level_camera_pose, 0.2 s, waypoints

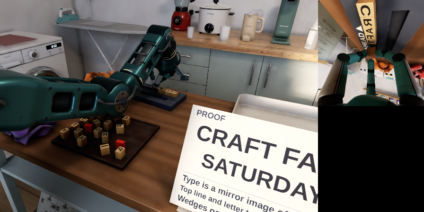R -6 338 850, -32 82 48, -90 -10 -42, 20, tips 0 -19 153, 18 11 152, -12 7 150. Base. Camera 406, 1 47 88, 100 -2 0
R498585463468582548410490458020t500500500i500500500m500500500 B500500500

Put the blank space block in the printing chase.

R498586463470582548409490460005t500504498i493498497
